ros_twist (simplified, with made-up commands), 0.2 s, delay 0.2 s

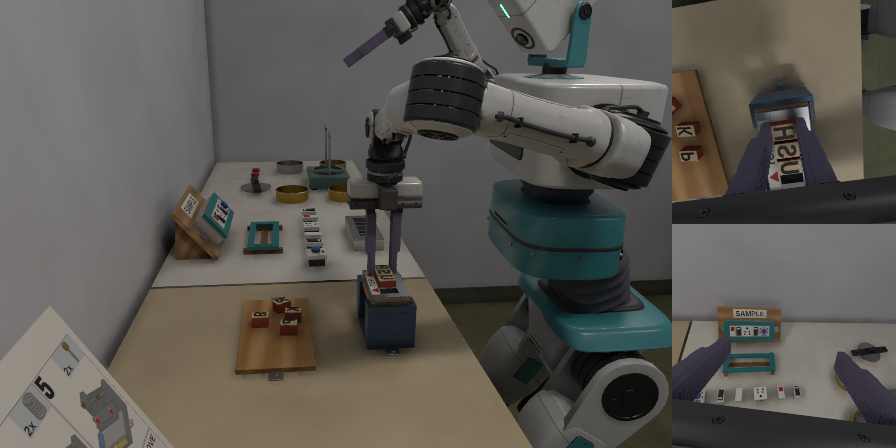R 417 -454 469, 80 -8 -59, -9 -100 1, 128. L 369 61 112, 0 1 -100, -100 -10 0, 29. Base. Camera 456 997 505, 0 -95 -31, -100 0 0

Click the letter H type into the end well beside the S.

right_twist: {linear: {x: 0.000, y: 0.000, z: 0.000}, angular: {x: 0.00, y: 0.00, z: 0.00}}
right_gripper: {position: 0.128}
left_twist: {linear: {x: 0.001, y: -0.001, z: 0.002}, angular: {x: 0.00, y: 0.00, z: 0.00}}
left_gripper: {position: 0.047}
cmd_vel: {linear: {x: 0.000, y: 0.000}, angular: {z: 0.00}}
